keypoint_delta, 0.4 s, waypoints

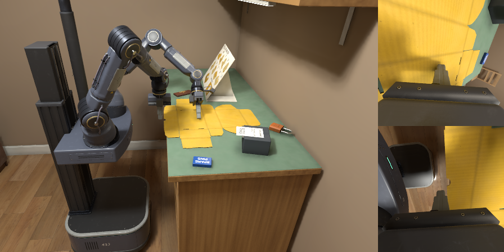R -139 592 1127, -1 100 0, 99 1 10, 0. L 62 609 1167, 6 77 -64, 8 -64 -76, 0. Base. Camera 626, 1 50 87, 100 -2 0

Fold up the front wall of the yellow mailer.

R499509501501500500501500500 L500507500499501500499501501 B500500500
